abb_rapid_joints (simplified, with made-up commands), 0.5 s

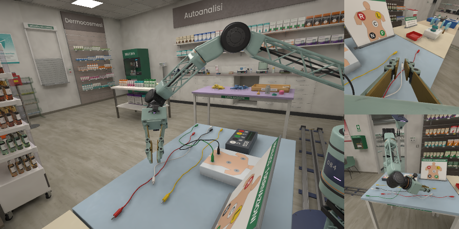R joints 9 61 68 57 80 50, 975 128 84, -7 85 -52, 100 8 -1, 20. Torso joints 89. Camera 849 729 451, 7 -95 -30, -100 -5 -6
MoveAbsJ [9.3,61.5,68.4,57.0,79.9,49.7], v10, fine, tool0;
g_MoveTo 20.2;
Set_torso [88.8];

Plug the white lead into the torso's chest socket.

MoveAbsJ [9.5,63.4,68.2,60.8,80.3,47.8], v40, fine, tool0;
